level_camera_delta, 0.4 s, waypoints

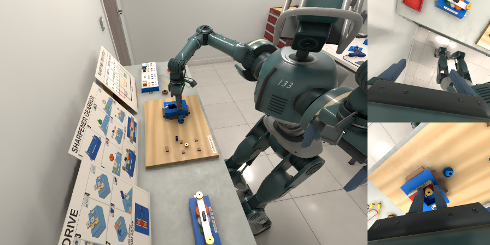R -53 612 834, 0 100 0, -20 0 -98, 25. L 300 372 266, 0 100 0, -29 0 96, 110. Base. Camera 706, -3 67 74, 100 5 0

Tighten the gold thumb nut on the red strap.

R500500500500404500485 L500500500 B500500500
